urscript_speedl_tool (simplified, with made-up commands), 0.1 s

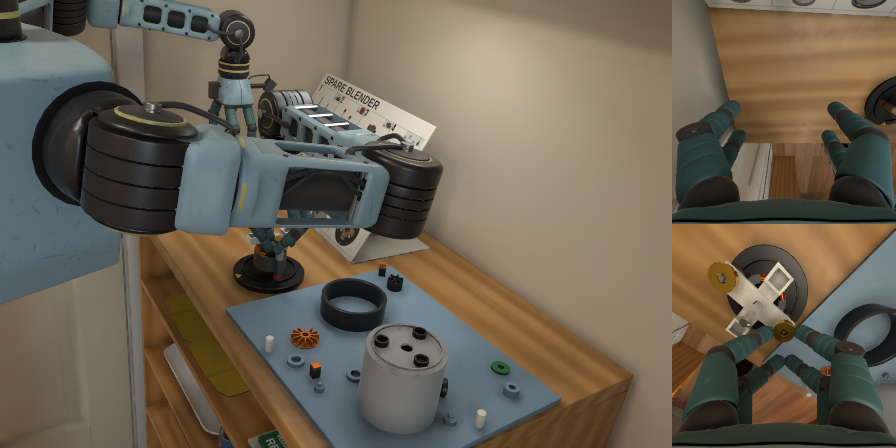R -48 480 896, 0 100 0, 96 0 -26, 20, tips 18 -18 131, 19 18 131, -19 8 129, -19 -7 129. L -171 417 1192, 0 100 -1, 52 -1 -85, 91, tips 18 53 131, 19 -54 131, -19 -53 131, -19 53 131. Base. Camera 577, 5 44 90, 99 -10 0

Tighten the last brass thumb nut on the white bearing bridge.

right: speedl(in_tool([0.004, 0.043, 0.001, -0.01, 0.01, -2.19]), a=5)
right: rq_move(203)
right: set_thumb([0.000, 0.000, 0.000])
right: set_index([0.000, 0.000, 0.000])
right: set_middle([0.000, 0.000, 0.000])
right: set_ring([0.000, 0.000, 0.000])
left: speedl(in_tool([0.000, 0.000, 0.000, 0.00, 0.00, 0.00]), a=5)
left: rq_move(47)
left: set_thumb([0.000, 0.000, 0.000])
left: set_index([0.000, 0.000, 0.000])
left: set_middle([0.000, 0.000, 0.000])
left: set_ring([0.000, 0.000, 0.000])
set_base([0.000, 0.000, 0.00])
